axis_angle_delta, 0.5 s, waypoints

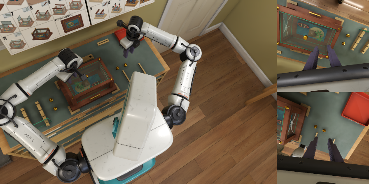R 488 -254 190, 0 0 -100, 31 -95 0, 37. L 456 89 211, 12 2 -99, -50 86 -5, 32. Base. Camera -20 146 1237, 24 -30 -92, -45 -87 17

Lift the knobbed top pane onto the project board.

right position: -4.4 2.7 1.1; rotation: 0.00 0.00 -1.00 58.6
left position: -0.2 -7.6 0.0; rotation: 0.13 -0.06 -0.99 25.5
base: 0.0 0.0 0.0
